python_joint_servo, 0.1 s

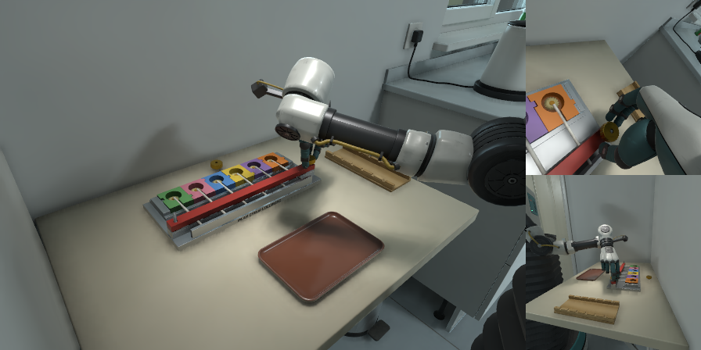R joints 23 5 75 -32 -97 87, 475 -378 59, -1 0 -100, -6 -100 0, 31, tips 15 23 125, 24 70 125, 6 69 125, -10 41 60, -22 41 53. Torso joints 426. Base. Camera 339 281 425, 30 -80 -53, -93 -36 2
arm.servo_j([0.407, 0.093, 1.304, -0.567, -1.702, 1.511])
arm.gripper.move(0.031)
arm.move_thumb(0.015, 0.023, 0.125)
arm.move_index(0.024, 0.070, 0.125)
arm.move_middle(0.006, 0.069, 0.125)
arm.move_ring(-0.010, 0.041, 0.060)
arm.move_little(-0.022, 0.041, 0.053)
torso.move(0.426)
base.move(0.000, 0.000, 0.000)

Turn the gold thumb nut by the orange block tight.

arm.servo_j([0.245, 0.156, 1.541, -0.412, -1.465, 1.058])
arm.move_index(0.024, 0.069, 0.125)
arm.move_ring(-0.010, 0.041, 0.062)
arm.move_little(-0.022, 0.041, 0.055)
